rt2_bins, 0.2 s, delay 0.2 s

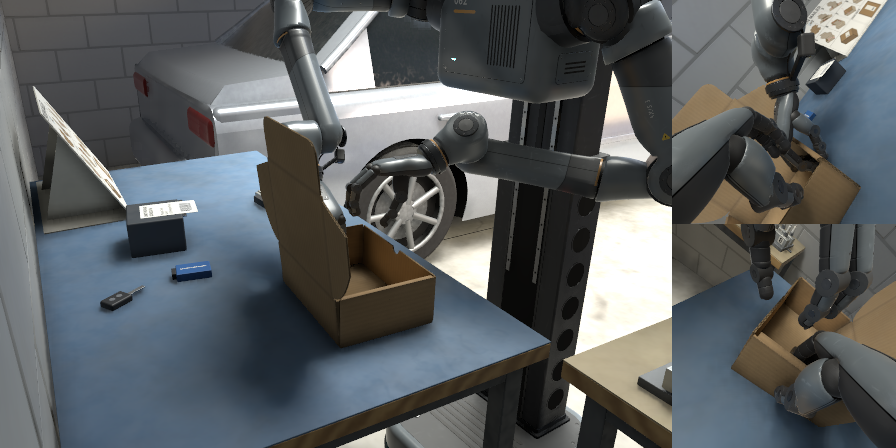R 458 -31 838, -1 -2 -100, 13 99 -3, 3, tips 17 44 121, 25 63 123, 6 64 122, -14 65 120. L 398 17 920, 44 -2 -90, -79 45 -40, 45, tips 17 -16 123, 26 -77 125, 6 -78 124, -15 -78 121. Base. Camera 975 833 1306, -49 -79 -38, -85 53 -1

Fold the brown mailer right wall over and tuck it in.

0 128 128 128 128 128 128 255 128 128 128 128 128 128 128 128 128 128 128 128 125 122 123 118 131 143 135 128 128 128 128 128 128 128 128 128 128 128 128 128 128 128
